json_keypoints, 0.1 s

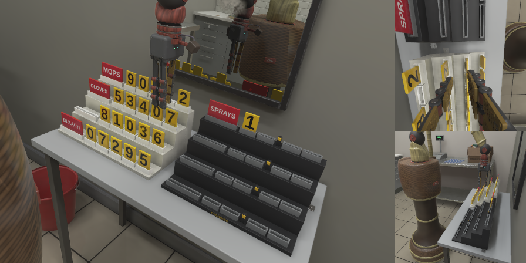R 597 162 964, 1 0 -100, -96 -26 -1, 30. Base. Camera 131 -399 1272, 65 58 -49, 71 -69 13
{"arm": {"points": [595.7, 161.6, 1083.5, 620.7, 168.5, 963.7, 572.5, 155.3, 963.3]}, "base": [0.0, 0.0, 0.000]}

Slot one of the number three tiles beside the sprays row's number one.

{"arm": {"points": [573.6, 188.6, 1056.6, 598.3, 196.4, 936.7, 550.1, 183.2, 936.4]}, "base": [0.0, 0.1, 0.000]}
